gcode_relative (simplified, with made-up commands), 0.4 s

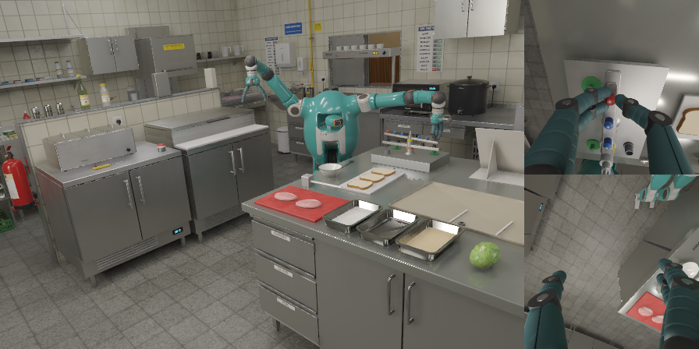R 385 -456 444, 0 0 -100, 0 100 0, 126, tips 0 -75 146, 12 74 147, -12 74 147. L 465 611 175, -9 0 -100, 81 -59 -7, 5, tips 0 12 146, 12 -9 146, -12 -11 146. Base. Camera 2874 96 792, -93 -20 -32, -19 98 -9

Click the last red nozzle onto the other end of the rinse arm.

T2 G91 G1 X-0.3 Y-0.5 Z-7.3 A0.0 B0.0 C0.0 S0.0
T2 M100 (thumb) 0.0 -10.0 -5.0
T2 M100 (index) 0.0 7.9 -4.6
T2 M100 (middle) 0.0 8.3 -4.4
